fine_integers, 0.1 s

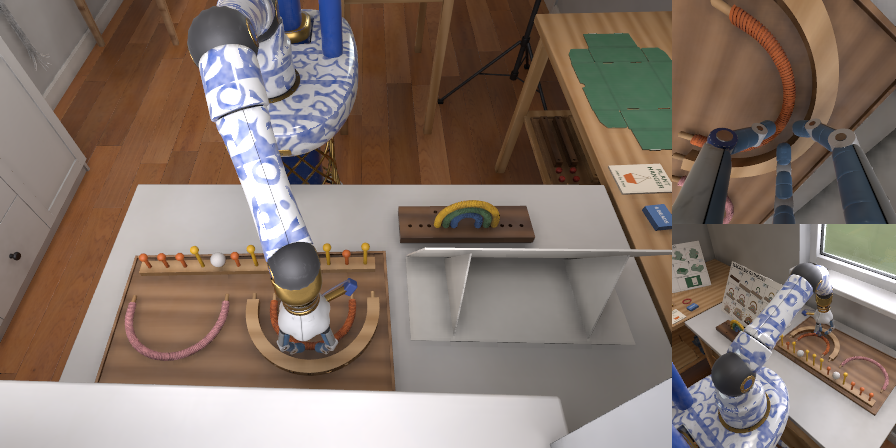R 632 132 46, 6 0 -100, 100 4 6, 23, tips 0 -20 147, 17 10 147, -17 10 147. Base. Camera 939 229 836, -59 -6 -81, -4 100 -4
63176,13248,4614,21507,22330,700,2309,0,-1952,14666,1681,1011,14673,-1696,960,14695,0,0,0

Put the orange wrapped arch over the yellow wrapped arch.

63182,13259,4499,21492,22315,711,2404,0,-2052,14666,1781,1011,14673,-1707,972,14703,10,-11,0
